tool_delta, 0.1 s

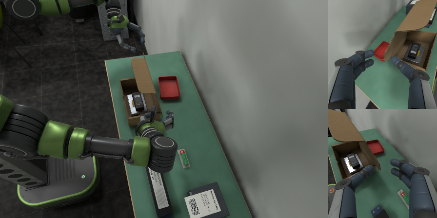R 59 667 372, 33 53 78, 94 -21 -25, 36, tips 0 -27 145, 12 25 147, -12 26 147. L -48 666 727, 73 49 -47, -66 33 -67, 36, tips 0 27 145, 12 -26 146, -12 -26 146. Base. Camera 876, 9 86 51, 99 -10 0

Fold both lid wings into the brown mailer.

R500500500500500500499t500501501i500500500m500500500 L497493503493496487500t500499500i500500500m500500500 B500500500
